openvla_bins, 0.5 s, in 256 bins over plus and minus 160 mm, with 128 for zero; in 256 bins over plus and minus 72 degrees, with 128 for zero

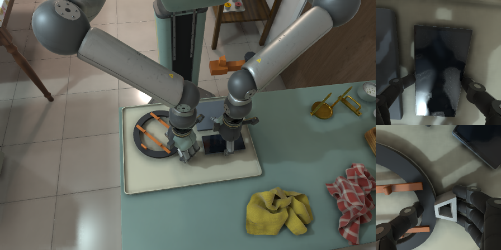R -27 83 850, -6 47 88, 75 60 -27, 41, tips 0 -29 144, 23 29 146, 0 30 146, -23 28 146. L 129 58 873, -3 49 87, 15 87 -48, 66, tips 0 43 145, 23 -98 133, 0 -41 146, -23 -96 135. Base. Camera 806, 4 -49 -87

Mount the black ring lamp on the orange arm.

129 118 111 128 128 127 54 128 129 128 128 127 128 128 128 128 128 128 128 137 132 81 128 131 133 103 128 126 127 128 135 133 128 128 128 128 135 132 128 128 128
